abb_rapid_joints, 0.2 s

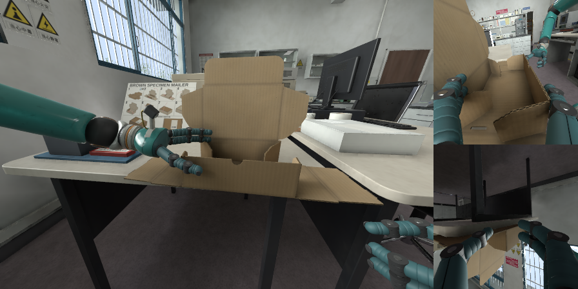R joints 16 89 -43 126 53 21 -94, 364 -207 -14, 53 79 -31, -83 56 0, 42, tips 0 -31 146, 12 29 147, -12 29 146. L joints 78 72 -77 97 5 42 137, 495 83 69, 6 -99 -16, -98 -3 -19, 126, tips 0 75 146, 12 -74 147, -12 -74 146. Torso joints 369. Base. Head 7 18. Camera 183 11 185, 94 11 -31, 12 -99 0
T_ROB_R: MoveAbsJ [16.0,89.2,-43.0,126.3,52.7,21.5,-94.5], vmax, fine, tool0;
T_ROB_R: g_MoveTo 42.3;
T_ROB_R: Set_thumb [0.0,-30.6,145.6];
T_ROB_R: Set_index [11.5,28.6,146.6];
T_ROB_R: Set_middle [-11.5,28.9,146.4];
T_ROB_L: MoveAbsJ [78.2,72.4,-77.0,97.4,5.2,41.7,137.1], vmax, fine, tool0;
T_ROB_L: g_MoveTo 126.1;
T_ROB_L: Set_thumb [0.0,75.0,145.5];
T_ROB_L: Set_index [11.5,-74.0,146.7];
T_ROB_L: Set_middle [-11.5,-74.2,146.5];
Set_torso [369.1];
Set_base [0.0,0.0,0.0];
Set_head [6.8,18.3];

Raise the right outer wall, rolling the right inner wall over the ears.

T_ROB_R: MoveAbsJ [17.4,87.9,-44.2,125.0,51.2,20.9,-93.5], vmax, fine, tool0;
T_ROB_R: g_MoveTo 42.6;
T_ROB_R: Set_thumb [0.0,-31.2,145.8];
T_ROB_R: Set_index [11.5,29.2,146.6];
T_ROB_R: Set_middle [-11.5,29.2,146.5];
T_ROB_L: MoveAbsJ [78.2,71.2,-79.2,95.2,5.7,43.0,141.0], vmax, fine, tool0;
T_ROB_L: g_MoveTo 117.3;
T_ROB_L: Set_thumb [0.0,74.5,146.4];
T_ROB_L: Set_index [11.5,-73.7,146.7];
T_ROB_L: Set_middle [-11.5,-59.3,151.3];
Set_base [0.1,0.0,0.0];
Set_head [6.8,18.2];
